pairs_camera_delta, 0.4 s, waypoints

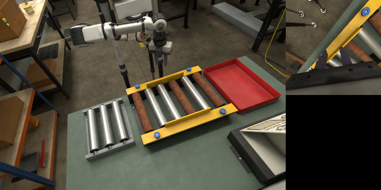R 102 -180 866, 14 63 76, 93 18 -31, 38. Base. Camera 768, -15 -63 -76

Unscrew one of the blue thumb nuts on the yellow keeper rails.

position x=+164 y=-5 z=+47 rotation rx=+2.1 ry=+9.5 rz=+10.5
